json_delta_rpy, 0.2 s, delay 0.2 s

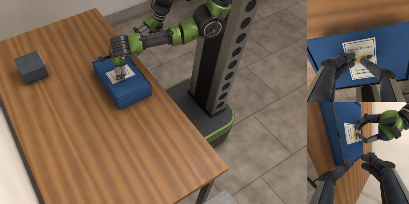R 362 -71 154, 86 1 -52, 52 0 86, 15, tips 0 -17 145, 12 16 147, -12 15 146. L 495 6 87, 4 -2 -100, -26 -96 0, 11, tips 0 14 145, 12 -14 146, -12 -14 146. Base. Camera 857 865 1099, -32 -51 -80, -85 53 1

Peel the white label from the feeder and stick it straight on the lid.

{"left": {"position": {"x": 1.1, "y": 0.0, "z": -0.5}, "grip": 0.14, "thumb": {"thumb_x": 0.0, "thumb_y": 1.1, "thumb_z": -0.7}}}
